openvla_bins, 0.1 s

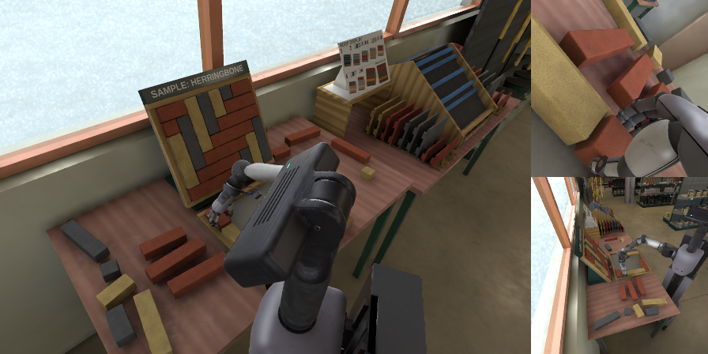R -150 156 1122, -6 74 67, -72 43 -55, 42, tips 13 12 105, 18 67 105, 4 67 105, -10 67 102. Base. Camera 1720, 6 -75 -66

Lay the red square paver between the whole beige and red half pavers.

128 129 129 128 128 128 86 128 128 128 128 128 128 128 128 128 128 128 128 128 128 128
